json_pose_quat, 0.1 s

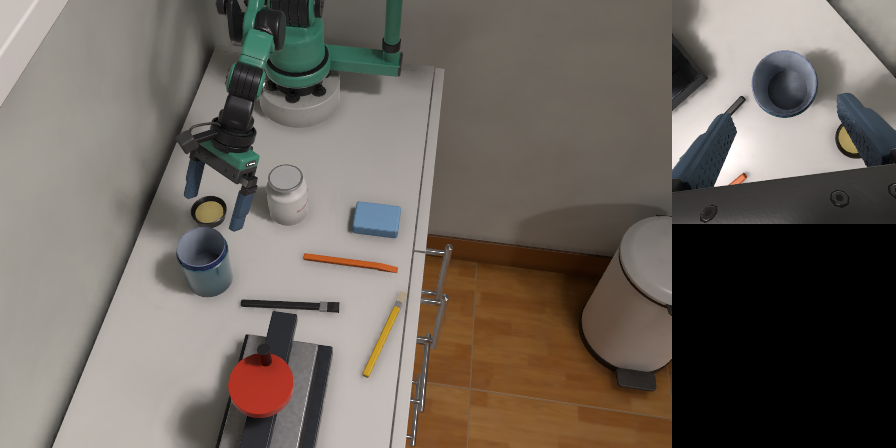R 358 -40 938, 42 -25 -88, -51 -86 0, 76. Camera 890 219 1663, -58 -10 -81, -16 99 -1
{"arm": {"position": [0.358, -0.040, 0.938], "rotation": [0.066, 0.935, -0.254, 0.240], "gripper": 0.076}}

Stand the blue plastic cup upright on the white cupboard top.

{"arm": {"position": [0.370, -0.048, 0.914], "rotation": [0.054, 0.945, -0.256, 0.194]}}
